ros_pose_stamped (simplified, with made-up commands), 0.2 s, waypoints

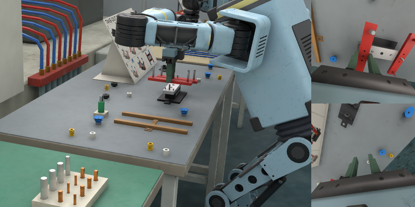R 452 -207 135, 0 1 -100, -54 -84 0, 31. L 336 167 98, -1 0 -100, 25 -97 0, 28. Base. Camera -472 1680 581, 47 -82 -32, -86 -51 6
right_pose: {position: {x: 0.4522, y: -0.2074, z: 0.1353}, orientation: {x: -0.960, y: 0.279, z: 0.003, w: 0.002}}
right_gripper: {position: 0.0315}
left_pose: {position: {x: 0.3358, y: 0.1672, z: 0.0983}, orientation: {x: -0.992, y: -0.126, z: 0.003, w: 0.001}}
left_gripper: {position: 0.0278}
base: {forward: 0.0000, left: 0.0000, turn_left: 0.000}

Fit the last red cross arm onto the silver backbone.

left_pose: {position: {x: 0.3362, y: 0.1681, z: 0.0955}, orientation: {x: -0.991, y: -0.135, z: 0.003, w: 0.001}}
left_gripper: {position: 0.0158}
base: {forward: -0.0003, left: 0.0001, turn_left: 0.000}
